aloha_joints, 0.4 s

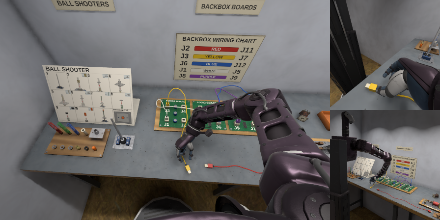R joints 67 37 -125 72 -33 60 99, 315 -145 870, -62 -4 -79, -7 100 0, 16, tips 13 19 105, 13 60 105, 5 37 62, -8 33 55, -18 33 50. Torso joints 814. Base. Camera 123 -16 1526, 58 -11 -81, -19 -98 0
[1.171, 0.639, -2.175, 1.263, -0.582, 1.044, 1.735, 0.20, 0.013, 0.019, 0.105, 0.013, 0.060, 0.105, 0.005, 0.037, 0.062, -0.008, 0.033, 0.055, -0.018, 0.033, 0.050, 0.814, 0.000, 0.000, 0.000]

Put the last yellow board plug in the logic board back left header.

[1.103, 0.643, -2.182, 1.262, -0.601, 0.981, 1.700, 0.20, 0.013, 0.019, 0.105, 0.013, 0.060, 0.105, 0.005, 0.037, 0.062, -0.008, 0.033, 0.055, -0.018, 0.033, 0.050, 0.814, 0.000, 0.000, 0.000]
